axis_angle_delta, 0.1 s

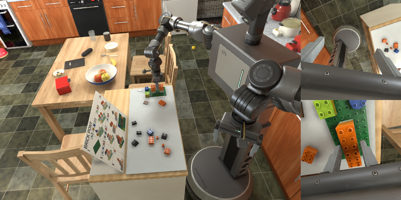R 337 -497 73, 0 0 -100, -26 -96 0, 41. L 351 339 462, 0 0 -100, 64 -77 0, 110. Base. Camera 701 633 1078, -19 -70 -69, -94 33 -8

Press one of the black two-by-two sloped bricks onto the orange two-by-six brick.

right position: 0.1 0.5 2.3; rotation: 0.02 -0.03 1.00 1.3
left position: 0.0 0.0 0.0
